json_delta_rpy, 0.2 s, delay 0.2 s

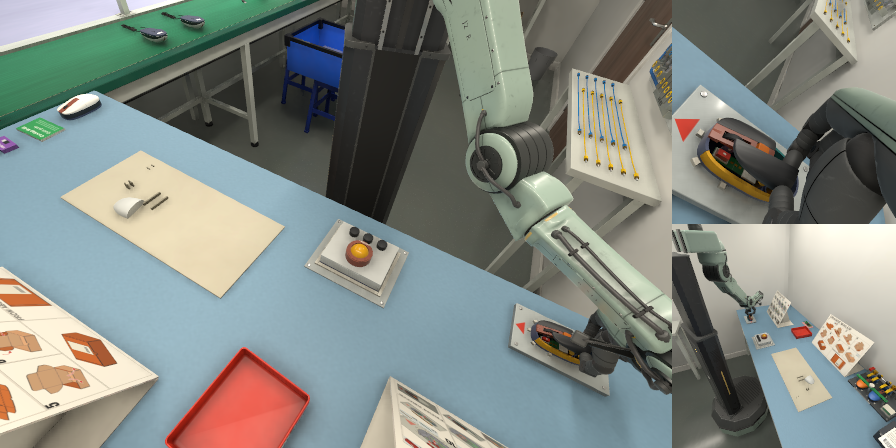R 528 390 52, 9 14 -99, -85 53 0, 6, tips 22 37 129, 24 72 131, 8 54 78, -14 50 69. Base. Camera 746 -151 621, -64 6 -76, -4 99 11

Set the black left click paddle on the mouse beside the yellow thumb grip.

{"arm": {"position": {"x": -0.5, "y": 0.3, "z": -6.2}, "grip": 0.00}}
